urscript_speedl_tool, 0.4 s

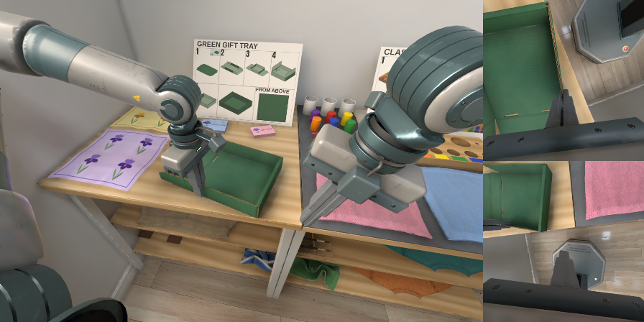R 120 319 204, -23 97 10, 87 25 -43, 0. L -112 426 353, 1 100 1, -43 1 -90, 2. Base. Head 20 42. Camera 450, 0 67 74, 100 0 0

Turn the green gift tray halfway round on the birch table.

speedl(in_tool([0.000, 0.000, 0.000, 0.00, 0.00, 0.00]), a=5) # right
rq_move(255) # right
speedl(in_tool([-0.010, -0.006, -0.056, -0.01, 0.00, 0.11]), a=5) # left
rq_move(255) # left
set_base([0.000, 0.000, 0.000])
set_head([0.00, 0.00])
